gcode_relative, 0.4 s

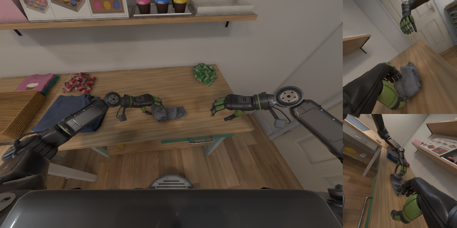R 389 -222 993, 9 29 -95, 27 91 31, 52, tips 15 13 124, 21 80 125, 4 81 126, -12 81 122, -28 82 109. L 483 89 911, 14 -38 -91, -30 86 -40, 52, tips 15 -14 124, 21 -80 125, 4 -80 125, -13 -81 122, -27 -83 110. Base. Head 0 54. Camera 95 -1 1420, 58 0 -81, 0 -100 0

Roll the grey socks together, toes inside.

T1 G91 G1 X0.0 Y0.0 Z0.0 A0.0 B0.0 C0.0 S51.9
T2 G91 G1 X0.2 Y-1.4 Z-18.5 A0.0 B0.0 C0.0 S51.8
